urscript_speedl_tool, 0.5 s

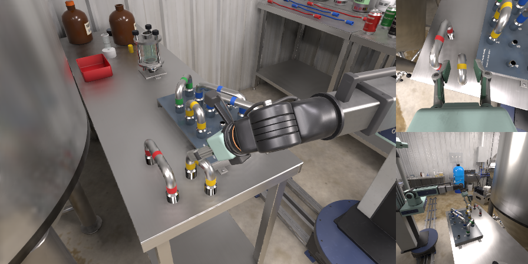R 1 427 454, -51 68 52, 72 0 70, 52. Base. Camera 556, -2 64 77, 100 2 0

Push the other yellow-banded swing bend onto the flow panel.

speedl(in_tool([-0.050, 0.000, 0.048, -0.01, 0.00, 0.01]), a=5)
rq_move(118)
set_base([0.000, 0.000, 0.000])
